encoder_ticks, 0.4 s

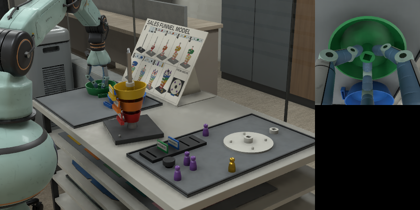R joints -44 64 52 -7 59 71, 464 469 816, 0 0 -100, 91 -41 0, 19, tips 0 -17 146, 14 9 146, -16 9 146. Torso joints 275. Base. Camera -327 -1188 1389, 51 79 -34, 83 -55 -3
1551,2774,2639,1972,2717,2858,19,0,-17,146,14,9,146,-16,9,146,275,0,0,2048

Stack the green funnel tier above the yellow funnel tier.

1550,2759,2645,1973,2725,2858,5,0,2,135,-10,-6,129,9,-5,129,275,0,0,2048
